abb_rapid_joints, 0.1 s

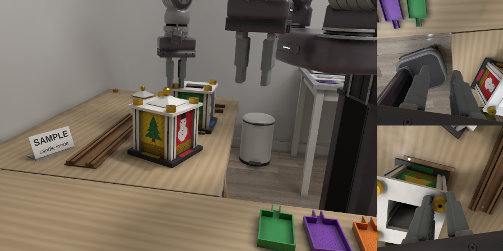R joints -26 28 35 86 0 31 107, 421 -12 132, 0 0 -100, 99 17 0, 21. L joints 33 10 18 125 0 27 -154, 303 346 217, 0 0 -100, 87 -50 0, 32. Torso joints 764. Base. Camera 452 899 314, -7 -95 -32, -100 7 3
T_ROB_R: MoveAbsJ [-26.2,27.6,35.5,85.6,-0.3,31.4,106.6], vmax, fine, tool0;
T_ROB_R: g_MoveTo 20.8;
T_ROB_L: MoveAbsJ [33.1,10.2,17.8,125.1,0.5,26.7,-153.5], vmax, fine, tool0;
T_ROB_L: g_MoveTo 31.8;
Set_torso [764.0];
Set_base [0.0,0.0,0.0];

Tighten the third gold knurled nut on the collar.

T_ROB_R: MoveAbsJ [-26.2,27.7,35.4,85.5,-0.3,31.6,106.6], vmax, fine, tool0;
T_ROB_R: g_MoveTo 31.8;
Set_base [0.1,0.2,0.0];
